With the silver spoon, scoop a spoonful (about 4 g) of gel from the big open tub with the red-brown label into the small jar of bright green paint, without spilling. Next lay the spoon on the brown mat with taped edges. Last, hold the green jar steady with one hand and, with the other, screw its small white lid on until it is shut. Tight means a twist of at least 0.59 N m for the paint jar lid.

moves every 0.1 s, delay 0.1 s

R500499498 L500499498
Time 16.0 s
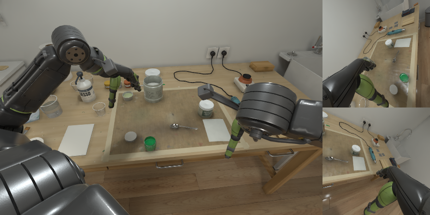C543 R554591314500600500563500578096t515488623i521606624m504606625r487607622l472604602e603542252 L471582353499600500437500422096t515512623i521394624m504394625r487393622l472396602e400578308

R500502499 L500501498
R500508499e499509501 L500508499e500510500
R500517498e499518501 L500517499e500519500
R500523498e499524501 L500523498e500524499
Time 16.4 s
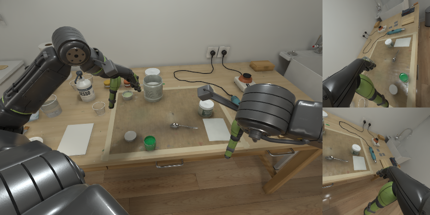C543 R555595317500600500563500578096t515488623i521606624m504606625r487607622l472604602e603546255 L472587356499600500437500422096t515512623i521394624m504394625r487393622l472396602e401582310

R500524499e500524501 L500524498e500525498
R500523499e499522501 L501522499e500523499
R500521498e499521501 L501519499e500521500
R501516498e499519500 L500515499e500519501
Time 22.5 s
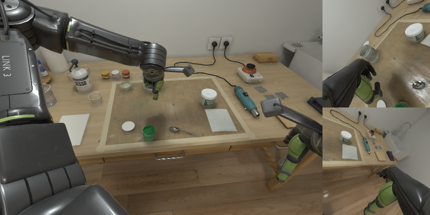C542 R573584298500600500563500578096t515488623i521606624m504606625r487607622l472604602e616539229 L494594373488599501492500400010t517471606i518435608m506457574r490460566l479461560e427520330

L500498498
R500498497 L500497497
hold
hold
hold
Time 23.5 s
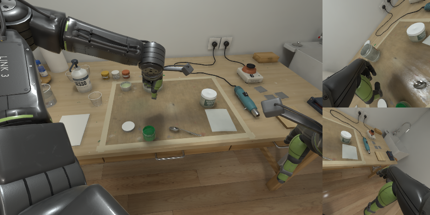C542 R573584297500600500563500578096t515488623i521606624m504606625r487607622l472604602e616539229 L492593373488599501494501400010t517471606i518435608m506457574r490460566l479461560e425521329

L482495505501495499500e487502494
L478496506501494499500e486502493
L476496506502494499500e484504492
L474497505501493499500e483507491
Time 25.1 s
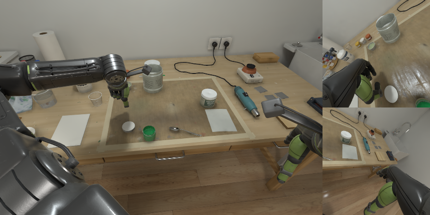C542 R573584297500600500563500578096t515488623i521606624m504606625r487607622l472604602e616539229 L464609373505599487527486405010t517471606i518435608m506457574r490460566l479461560e401552319

L526517489496504496500e510529510
L532513489496506497500e513525512
L536510488497507498500e517524514
L538506488499508498500e520518515
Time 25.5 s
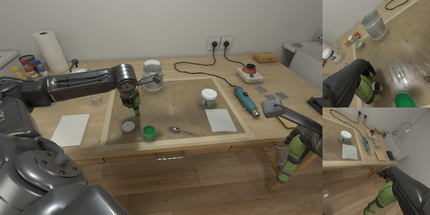C542 R573584297500600500563500578096t515488623i521606624m504606625r487607622l472604602e616539229 L478616368509598481518480404010t517471606i518435608m506457574r490460566l479461560e407564324

L539503488500510499500e523514516
L539499488501510500500e525510517
L539496488501510501500e526507517
L537494489502511501500e526502516
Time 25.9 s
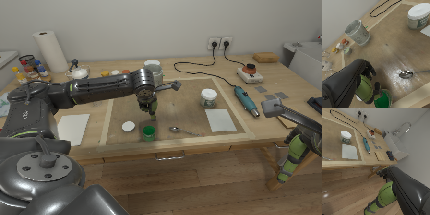C542 R573584297500600500563500578096t515488623i521606624m504606625r487607622l472604602e616539229 L495616363506598480504480402010t517471606i518435608m506457574r490460566l479461560e418569332

L534492490504511502500e528496516
L531489491505510503500e526493515
L528488491505509503500e525493513
L525488492506508503500e523492511
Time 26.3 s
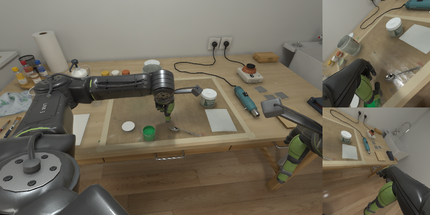C542 R573584297500600500563500578096t515488623i521606624m504606625r487607622l472604602e616539229 L508613360499599486489486402010t517471606i518435608m506457574r490460566l479461560e430567338

L522488493506508503500e522491509
L519488494506507504500e520487509
L515489496506506504500e518488507
L512489496505505503500e514490505
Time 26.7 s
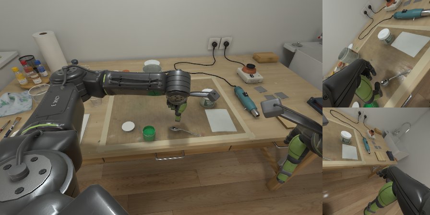C542 R573584297500600500563500578096t515488623i521606624m504606625r487607622l472604602e616539229 L516609358493600495480494402010t517471606i518435608m506457574r490460566l479461560e437563341

L511489497504505502500e511489504
L508493497504504502500e509491503
L506493498503502502500
L503495498502501501500
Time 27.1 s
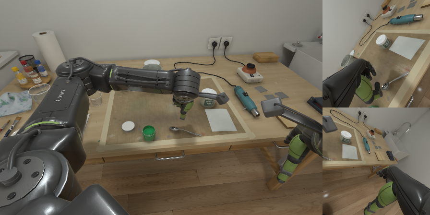C542 R573584295500600500563500578096t515488623i521606624m504606625r487607622l472604602e616540226 L520605355489599502474499404010t517471606i518435608m506457574r490460566l479461560e443558341

hold
L500499499
hold
hold
L503504498
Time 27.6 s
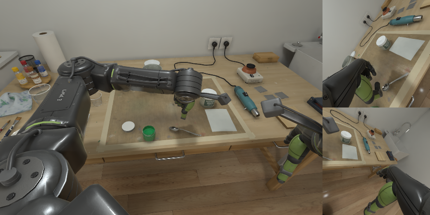C542 R573584297500600500563500578096t515488623i521606624m504606625r487607622l472604602e616539229 L520604358488599503473500404010t517471606i518435608m506457574r490460566l479461560e443558343

L507510497
L511518496499500501500
L515525495498500501500
L517529494497500501500e521512501
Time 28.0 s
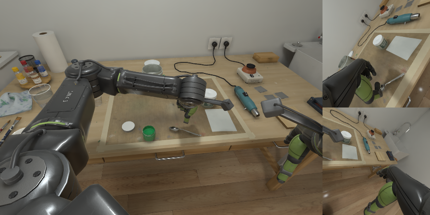C542 R573584297500600500563500578096t515488623i521606624m504606625r487607622l472604602e616539229 L525612357487599501473498404010t517471606i518435608m506457574r490460566l479461560e449562344

L518530494497499500500e520510501
L516529495498499500500
L514528495498500500500
L510523496499500500500
